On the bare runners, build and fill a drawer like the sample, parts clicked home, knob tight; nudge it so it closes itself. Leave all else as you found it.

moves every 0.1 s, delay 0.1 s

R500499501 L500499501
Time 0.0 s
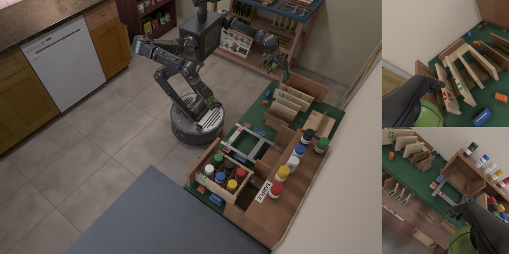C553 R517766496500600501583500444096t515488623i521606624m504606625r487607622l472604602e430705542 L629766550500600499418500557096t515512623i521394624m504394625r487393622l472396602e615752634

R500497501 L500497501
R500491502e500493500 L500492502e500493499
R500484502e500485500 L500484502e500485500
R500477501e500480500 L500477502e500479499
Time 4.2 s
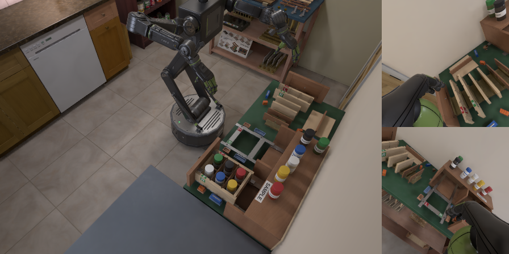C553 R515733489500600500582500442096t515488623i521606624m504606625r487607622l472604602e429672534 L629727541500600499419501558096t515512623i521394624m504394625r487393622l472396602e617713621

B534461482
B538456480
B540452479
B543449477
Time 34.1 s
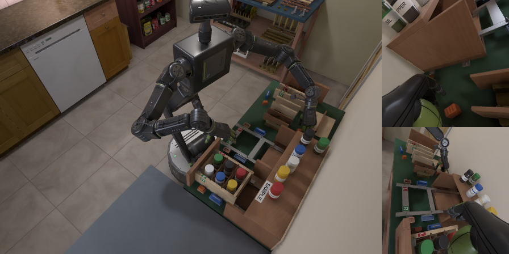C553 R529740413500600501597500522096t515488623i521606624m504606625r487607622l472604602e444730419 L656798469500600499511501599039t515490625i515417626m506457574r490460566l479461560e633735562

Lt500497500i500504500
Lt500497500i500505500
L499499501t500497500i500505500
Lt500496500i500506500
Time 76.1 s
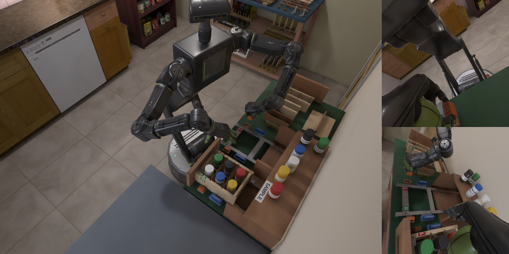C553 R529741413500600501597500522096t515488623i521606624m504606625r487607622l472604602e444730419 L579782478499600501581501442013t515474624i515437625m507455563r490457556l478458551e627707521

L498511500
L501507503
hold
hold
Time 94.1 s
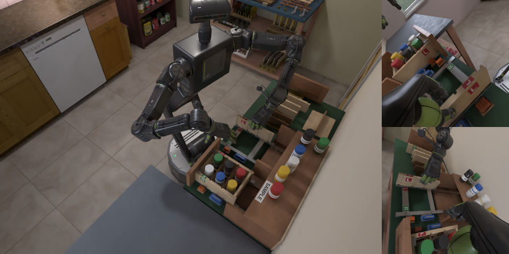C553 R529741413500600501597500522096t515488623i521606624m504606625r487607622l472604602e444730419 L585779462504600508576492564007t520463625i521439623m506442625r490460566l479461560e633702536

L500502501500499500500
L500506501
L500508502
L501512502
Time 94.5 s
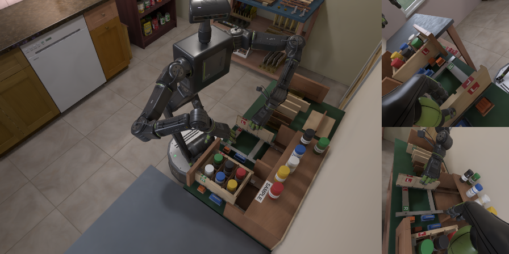C553 R529740413500600500597500522096t515488623i521606624m504606625r487607622l472604602e444730419 L585779462504600507576492565007t520463625i521440623m506443625r490460566l479461560e633702536

L501515502500499500500
L501516502
L501516502
hold
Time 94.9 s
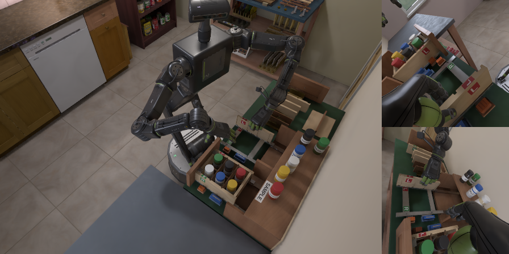C553 R529740414500600500597500522096t515488623i521606624m504606625r487607622l472604602e444730419 L585780462504600506575493566007t521464625i521441622m506444623r490460566l479461560e633703536

L501510503501501499500
L501505503501502499500
L501501503501503500500
L501497502
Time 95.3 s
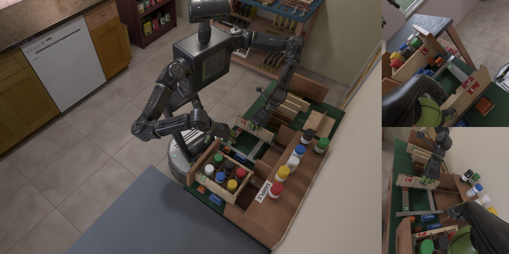C553 R529741413500600501597500522096t515488623i521606624m504606625r487607622l472604602e444730419 L585780462504600507577492563007t521464625i521441622m506444624r490460566l479461560e633703536

L501497502500501500500
hold
hold
hold
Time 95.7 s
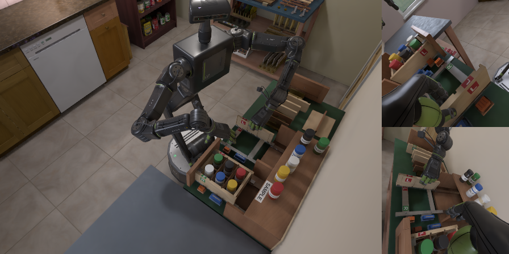C553 R529740413500600501597500522096t515488623i521606624m504606625r487607622l472604602e444730419 L585780462504600507578492563007t521463625i521440623m506444624r490460566l479461560e633703536

Lt497483493i500501498m500497499
Lt493515498i499492499m501491499
Lt494513498i498492499
Lt495515497i498492498m501491498
Lt497511499i500493500m499493501
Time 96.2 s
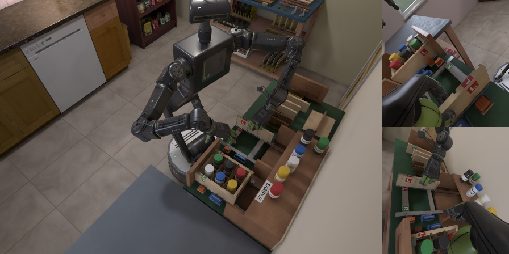C553 R529740413500600500597500522096t515488623i521606624m504606625r487607622l472604602e444730419 L585779462504600507577492563024t516473624i520433622m506436623r490460566l479461560e634703536

Lt497502501i501498503m498497502
Lt498497502i501505502m498500503
Lt499494502i501506502
Li501503502
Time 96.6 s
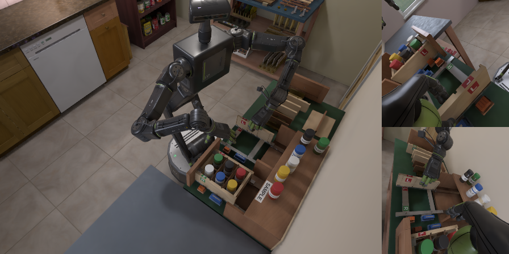C553 R529741413500600501597500522096t515488623i521606624m504606625r487607622l472604602e444730419 L585780462504600507577492563030t513477624i520432624m504431625r490460566l479461560e633703536

Lt499498500m500501500
Li500499501
hold
L500498502t503503500i502497500m502497500
L500491502
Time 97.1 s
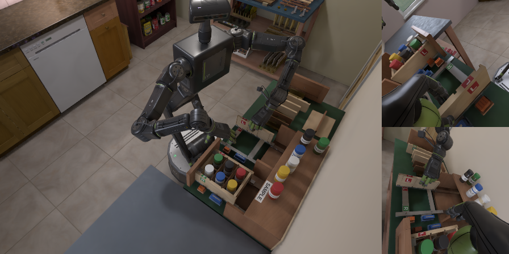C553 R529741413500600501597500522096t515488623i521606624m504606625r487607622l472604602e444730419 L585779462504600507577492563027t512474624i521432625m505432625r490460566l479461560e633703536

L501483502e500489503
L507475508i501499500e502485511
L516470516499499500500
L527472525499497500500
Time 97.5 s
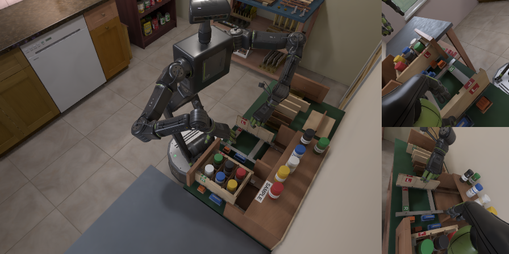C553 R529740413500600501597500522096t515488623i521606624m504606625r487607622l472604602e444730419 L588770465504600506577493563032t515476624i523430626m506429625r490460566l479461560e635698542

L534478533499496501500
L538481536499496501500e505499550
L539482536499496501500e501498548
L538484536499496501500
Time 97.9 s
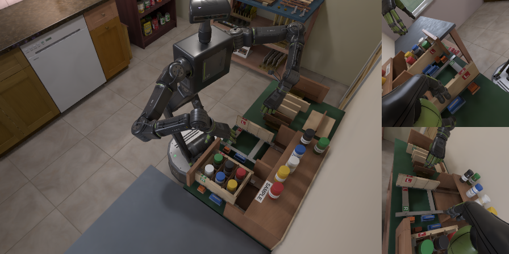C553 R529740413500600501597500522096t515488623i521606624m504606625r487607622l472604602e444730419 L604761479503600504573495568032t515476624i524430626m506429625r490460566l479461560e637697564

L539488536499496500500
L539493536499496500500
L540498537499496501500
L540503537500496501500e491508534
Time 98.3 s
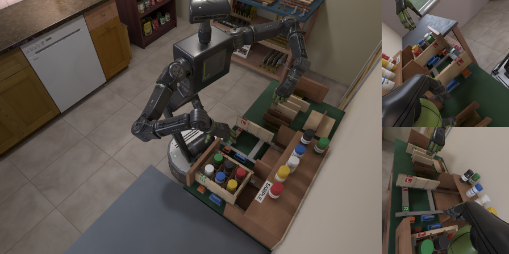C553 R529740413500600501597500522096t515488623i521606624m504606625r487607622l472604602e444730419 L621758495501600502569497573032t515476624i524430626m506429625r490460566l479461560e634701583

L540507537500496500500e490506531
L538512536499496500500
L537516535499496501500
L536518535499496501500
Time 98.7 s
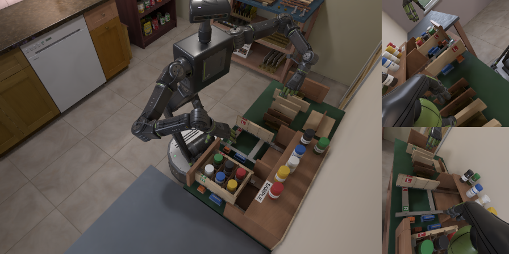C553 R530740413500600500597500522096t515488623i521606624m504606625r487607622l472604602e444730419 L638763510500600501564499577032t515476624i524430626m506429625r490460566l479461560e630705595

L536519534499496500500
L533521531500497500500
L528521526500497500500
L516520516
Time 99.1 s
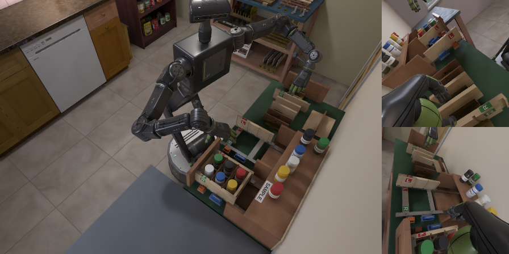C553 R530740413500600500597500522096t515488623i521606624m504606625r487607622l472604602e444730419 L652773523499600499560501580032t515476624i524430626m506429625r490460566l479461560e627707599

L506517506
L500510500
hold
hold
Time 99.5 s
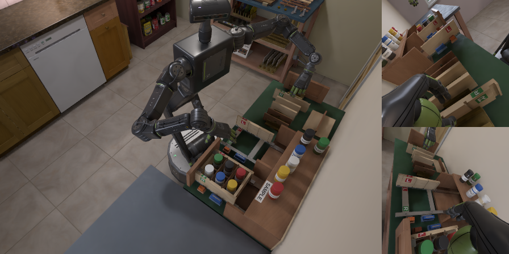C553 R530740413500600500597500522096t515488623i521606624m504606625r487607622l472604602e444730419 L654778524499600500560501580032t515477624i524430626m506429625r490460566l479461560e628708599

hold
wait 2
L498498500
hold
hold
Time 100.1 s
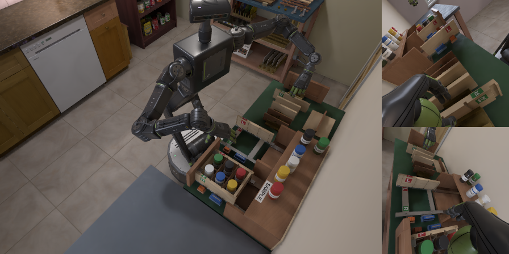C553 R530740413500600500597500522096t515488623i521606624m504606625r487607622l472604602e444730419 L654777524500600500560501580032t515477624i524430626m506429625r490460566l479461560e628708599

hold
L499504500
L498509500
L498514500
L499516500
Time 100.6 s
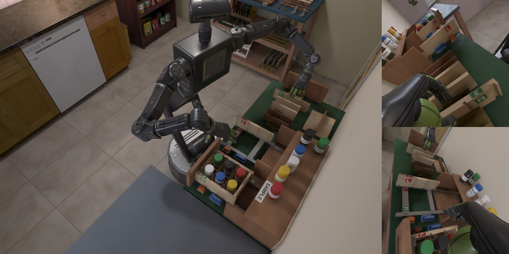C553 R530740413500600500597500522096t515488623i521606624m504606625r487607622l472604602e444730419 L653780524499600500560501580032t515477624i524430626m506429625r490460566l479461560e628709598

L499514500e503500495
L499511500e502500496
L499505500e501500498
Le500500500
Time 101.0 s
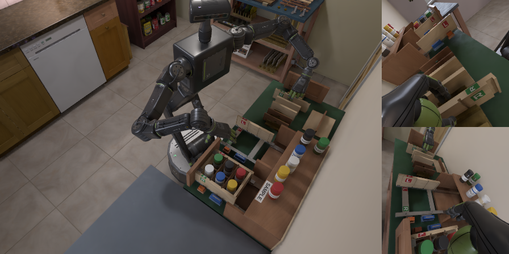C553 R530741413500600500597500522096t515488623i521606624m504606625r487607622l472604602e444730419 L654786524499600500560501580032t515477624i524430626m506429625r490460566l479461560e629709596

L499498500499500500500
hold
hold
Lt501492500i497507500m498507500
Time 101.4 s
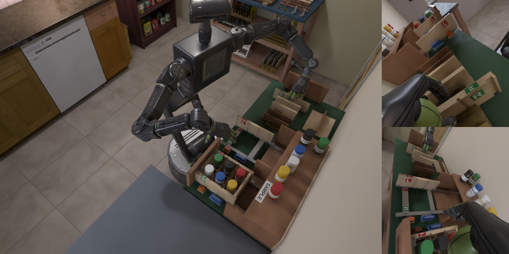C553 R530740413500600500597500522096t515488623i521606624m504606625r487607622l472604602e444730419 L653786524499600499560501580032t515477624i524430626m506429625r490460566l479461560e629709596

Lt503474496i498513498m498511500
Lt503474496i498517495m498511500
Li499517494m500512498
Lt503476492i499517493m500514496
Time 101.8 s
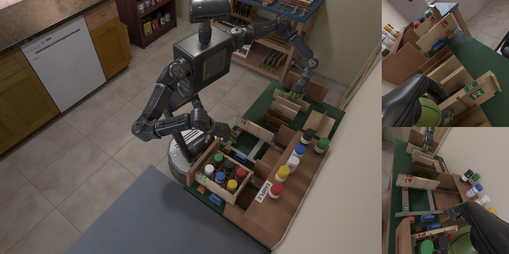C553 R530740413500600500597500522096t515488623i521606624m504606625r487607622l472604602e444730419 L654786524499600499560501580009t517463625i522439624m504438626r490460566l479461560e629709596

Lt504466485i499517493m500513495
Lt504464483i499517493
hold
Lm501513494
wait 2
L498491500
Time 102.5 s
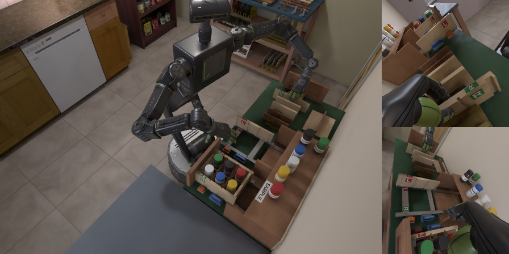C553 R530740413500600500597500522096t515488623i521606624m504606625r487607622l472604602e444730419 L654786524500600499560501580008t517462625i523439624m503439626r490460566l479461560e629709596

L498482500
L499470500
L497463499
L489460494
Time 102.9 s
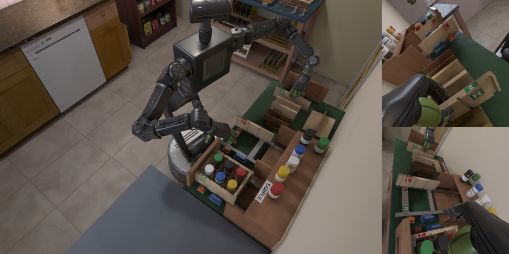C553 R530740413500600500597500522096t515488623i521606624m504606625r487607622l472604602e444730419 L653778524500600499560501580008t517462625i523439625m503439626r490460566l479461560e628708599

L480463489501501500500
L469472482
L460481477501502499500
L455487474
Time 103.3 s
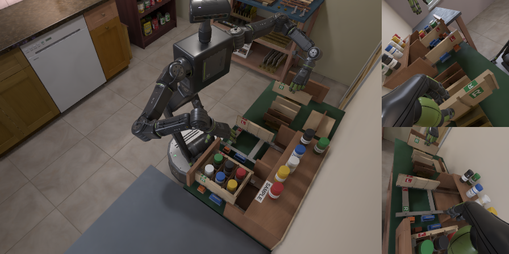C553 R530740413500600500597500522096t515488623i521606624m504606625r487607622l472604602e444730419 L643765518500600500561500579008t517462625i523439625m503439626r490460566l479461560e627706601

L453488472500502500500e505493489
L452489472500502500500e507491485
L453490472501502500500e509490481
L454492472
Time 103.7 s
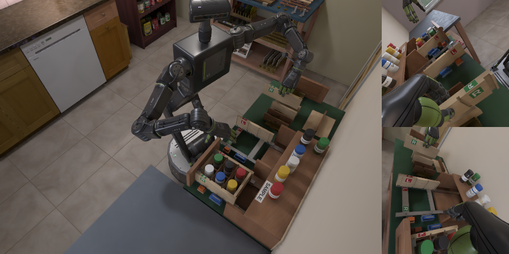C553 R530741413500600500597500522096t515488623i521606624m504606625r487607622l472604602e444730419 L624760506501600501563499577008t517462625i523439625m503439626r490460566l479461560e630703594

L454491469500501500500
L455492467500502500500
L457493466500502500500
L459494464501502500500e509484450
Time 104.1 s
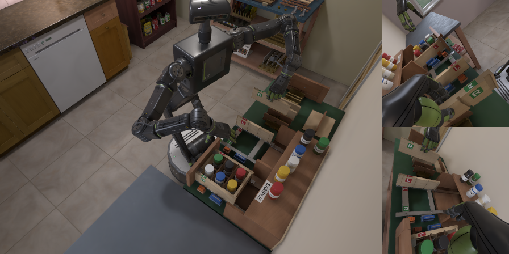C553 R530740413500600500597500522096t515488623i521606624m504606625r487607622l472604602e444730419 L605757492501600502565497576008t517462625i523439625m503439626r490460566l479461560e635699579

L460495462e505483444
L463496460500502500500e501485443
L464498459500502500500e497489443
L467498457500502500500e492490442
